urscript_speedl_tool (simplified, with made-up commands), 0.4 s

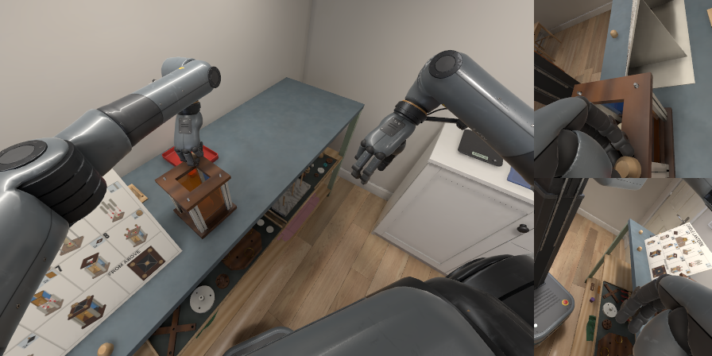R 263 396 361, -1 100 -1, -86 -1 -50, 54, tips 17 11 123, 27 82 125, 6 82 125, -13 40 67. L -219 442 475, 3 95 30, 7 -30 95, 22, tips 16 -26 124, 25 -65 125, 6 -65 125, -14 -43 57. Base. Camera 640, 0 76 65, 100 0 0

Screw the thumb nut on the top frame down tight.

right: speedl(in_tool([0.000, 0.000, 0.000, 0.00, 0.00, 0.00]), a=5)
right: rq_move(110)
right: set_thumb([0.000, 0.000, 0.000])
right: set_index([0.000, 0.000, 0.000])
right: set_middle([0.000, 0.000, 0.000])
right: set_ring([0.000, 0.000, 0.000])
left: speedl(in_tool([0.000, 0.000, -0.004, -0.02, 0.62, -1.91]), a=5)
left: rq_move(170)
left: set_thumb([-0.001, 0.013, 0.000])
left: set_index([0.003, -0.016, 0.000])
left: set_middle([0.000, -0.015, 0.001])
left: set_ring([0.000, 0.003, 0.013])
set_base([0.000, 0.000, -0.002])
